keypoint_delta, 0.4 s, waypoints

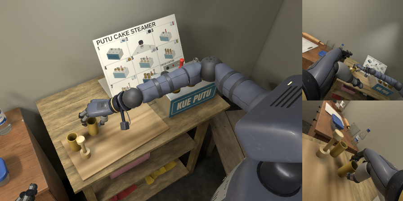R -219 785 574, -35 93 11, -94 -34 -8, 38, tips 15 19 125, 24 72 125, 6 73 125, -10 40 65, -21 39 59. L -161 459 147, 37 32 87, 89 15 -43, 96, tips 15 12 123, 21 -106 124, 4 -106 125, -13 -107 122, -28 -104 102. Camera 859, 1 75 66, 100 -2 0

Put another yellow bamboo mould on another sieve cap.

R540460520485494499516506502t500505499i500498500m500496499r500500496l500500497 L499500500500501500501501500
